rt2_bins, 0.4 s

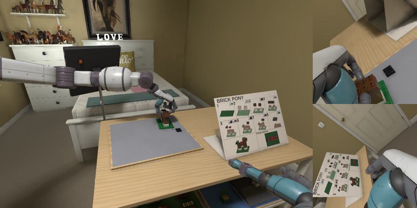R 670 -533 253, 52 82 -24, 76 -57 -31, 119, tips 21 -14 152, 30 130 154, 6 130 155. L 921 43 98, 0 0 -100, -88 48 -1, 16, tips 24 -33 133, 26 -83 135, 8 -56 79. Base. Camera 303 -574 541, 60 69 -40, 75 -66 0

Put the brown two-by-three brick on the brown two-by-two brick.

0 128 128 128 128 128 128 0 128 128 128 128 128 128 128 128 128 128 127 148 128 128 128 196 128 134 129 127 121 127 128 129 135 128 128 128
